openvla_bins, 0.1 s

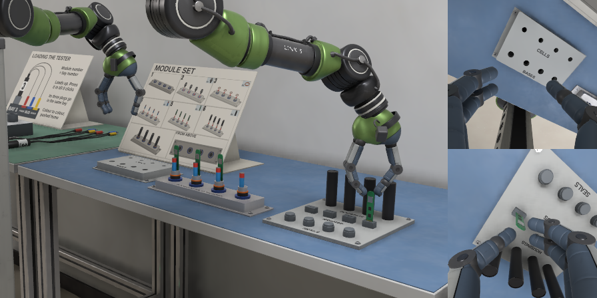R 282 74 1205, -7 98 16, -100 -7 1, 15, tips 0 -17 145, 12 15 146, -12 15 147. L -271 -106 1641, -2 98 21, 96 8 -28, 60, tips 0 39 146, 12 -38 147, -12 -38 147. Base. Camera 388, 2 -98 -20

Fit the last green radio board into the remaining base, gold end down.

128 128 128 128 128 128 29 128 128 128 128 128 128 128 128 128 128 128 128 128 128 128 122 128 128 128 128 128 128 128 128 128 128 128 128
